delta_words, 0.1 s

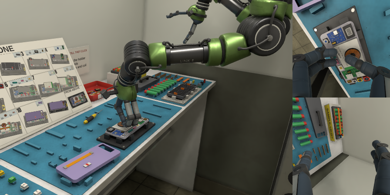R 163 122 1322, -67 64 37, -56 -76 31, 126, tips 0 -75 146, 12 74 147, -12 74 147. L -44 381 761, 5 100 -8, -52 9 85, 15, tips 0 16 130, 12 -16 131, -12 -16 131. Base. Camera 425, 2 35 94, 100 -6 0

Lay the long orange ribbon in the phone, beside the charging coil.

R right 1 tipaway 0t500499500i500500500m500500500 L left 9 up 19 near 15 ccw 2 tipleft 1 close 3t500499500i500502500m500502500 B500500500
